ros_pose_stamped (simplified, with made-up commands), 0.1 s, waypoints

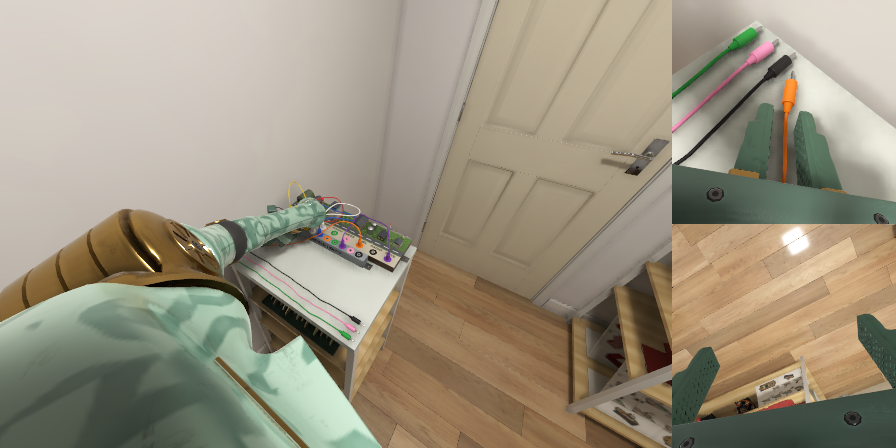R 294 -398 420, 0 0 -100, 0 100 0, 110. L 276 656 34, -59 53 -61, 68 74 -1, 19. Base. Head 50 42. Camera 95 64 620, 48 57 -67, 77 -64 0
right_pose: {position: {x: 0.2938, y: -0.3982, z: 0.4205}, orientation: {x: 0.000, y: -1.000, z: 0.000, w: 0.001}}
right_gripper: {position: 0.1100}
left_pose: {position: {x: 0.2760, y: 0.6558, z: 0.0338}, orientation: {x: -0.328, y: -0.834, z: -0.156, w: 0.415}}
left_gripper: {position: 0.0185}
base: {forward: 0.0000, left: 0.0000, turn_left: 0.000}
head: {pan: 0.875, tilt: 0.732}

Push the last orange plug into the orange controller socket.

right_pose: {position: {x: 0.2937, y: -0.3985, z: 0.4200}, orientation: {x: 0.000, y: -1.000, z: 0.000, w: 0.000}}
left_pose: {position: {x: 0.2600, y: 0.6757, z: 0.0288}, orientation: {x: -0.327, y: -0.836, z: -0.157, w: 0.412}}
base: {forward: -0.0002, left: 0.0001, turn_left: 0.000}
head: {pan: 0.867, tilt: 0.733}
